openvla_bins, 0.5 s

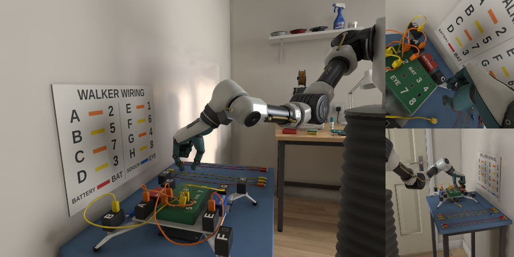R -15 103 636, -3 94 33, -100 -4 3, 9, tips 15 30 124, 15 63 125, 6 44 74, -10 40 66, -22 39 60. Base. Camera 324, -4 -99 -16

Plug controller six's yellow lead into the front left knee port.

157 146 158 194 109 118 22 128 128 128 128 128 128 128 128 128 128 128 128 128 128 128 128 128 128
